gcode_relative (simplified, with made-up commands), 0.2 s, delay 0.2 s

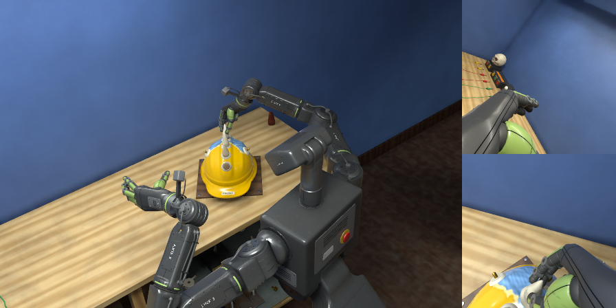R 641 -261 214, -6 46 -88, 94 -27 -20, 13, tips 15 32 124, 24 57 126, 6 62 125, -10 43 56, -22 42 51. L 378 301 476, 82 -55 -16, -56 -83 -3, 96, tips 15 12 123, 21 -106 124, 4 -106 125, -13 -107 122, -28 -104 102. Base. Camera -640 906 1422, 58 -54 -61, -72 -69 -8

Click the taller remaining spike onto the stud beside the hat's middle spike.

T1 G91 G1 X-0.9 Y-0.4 Z-1.5 A0.0 B0.0 C0.0 S0.4
T1 M100 (thumb) 3.5 22.0 -11.1
T1 M100 (index) -1.6 -11.3 -4.9
T1 M100 (middle) -0.8 -10.9 -6.6
T1 M100 (ring) 0.1 -1.3 1.1
T1 M100 (little) -0.4 0.0 1.1
